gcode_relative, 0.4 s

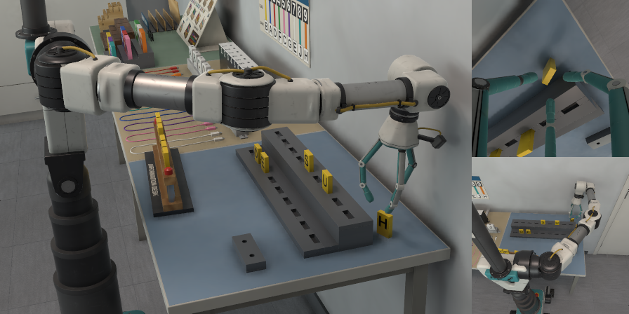R 674 -353 88, -13 9 -99, -93 -34 9, 46, tips 0 -30 200, 26 15 200, -25 15 200. Base. Camera 70 -1542 813, 21 89 -42, 97 -25 -6

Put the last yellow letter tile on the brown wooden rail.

G91 G1 X0.3 Y0.2 Z-2.3 A0.0 B-0.1 C1.1 S46.1
